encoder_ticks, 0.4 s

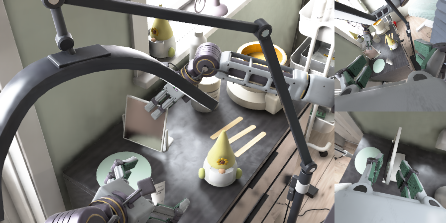R joints 47 31 -39 76 -127 64 20, 784 -211 163, 53 31 -79, 14 -95 -29, 45. L joints 26 27 5 119 -86 104 -51, 486 174 402, 8 -85 -51, -98 4 -22, 112. Torso joints 393. Camera 161 559 1064, 44 -58 -68, -80 -59 -2
2582,2401,1607,2911,605,2771,2274,45,2341,2350,2106,3402,1065,3228,1473,112,393

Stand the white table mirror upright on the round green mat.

2557,2399,1603,2909,609,2745,2268,45,2341,2350,2106,3402,1065,3228,1473,112,392
